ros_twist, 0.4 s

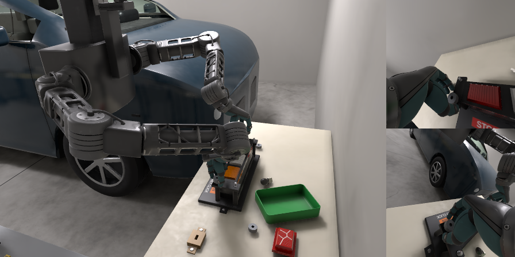R 541 -170 961, 2 1 -100, -63 78 -1, 35, tips 15 22 124, 24 71 125, 6 72 125, -10 40 66. L 540 131 967, 0 0 -100, -73 -68 0, 35, tips 16 -22 125, 24 -72 125, 7 -72 125, -10 -41 66. Base. Camera 770 -866 1517, -36 82 -45, 93 37 -6

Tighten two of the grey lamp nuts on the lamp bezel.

right_twist: {linear: {x: 0.000, y: 0.002, z: 0.000}, angular: {x: 0.00, y: 0.01, z: 1.12}}
right_gripper: {position: 0.034}
right_thumb: {thumb_x: 0.000, thumb_y: 0.000, thumb_z: 0.000}
right_index: {index_x: 0.000, index_y: 0.000, index_z: 0.000}
right_middle: {middle_x: 0.000, middle_y: 0.000, middle_z: 0.000}
right_ring: {ring_x: 0.000, ring_y: 0.000, ring_z: 0.000}
left_twist: {linear: {x: -0.001, y: 0.000, z: 0.000}, angular: {x: 0.02, y: -0.01, z: 1.12}}
left_gripper: {position: 0.035}
left_thumb: {thumb_x: 0.000, thumb_y: 0.000, thumb_z: 0.000}
left_index: {index_x: 0.000, index_y: 0.000, index_z: 0.000}
left_middle: {middle_x: 0.000, middle_y: 0.000, middle_z: 0.000}
left_ring: {ring_x: 0.000, ring_y: 0.000, ring_z: 0.000}
cmd_vel: {linear: {x: 0.000, y: 0.000}, angular: {z: 0.000}}
